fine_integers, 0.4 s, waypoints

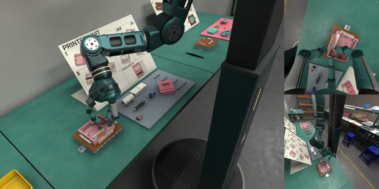R 195 393 91, 1 21 -98, 99 -12 -1, 28, tips 0 -22 152, 20 11 153, -19 11 153. Base. Camera -254 681 590, 54 -58 -62, -77 -64 -7
19518,39277,9058,-22371,-19735,-2213,2833,0,-2230,15232,1963,1133,15255,-1943,1122,15276,0,0,0

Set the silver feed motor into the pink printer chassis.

16498,27466,7340,-26649,-14909,-1320,2835,0,-2288,15266,1977,1126,15251,-1944,1107,15255,0,0,0
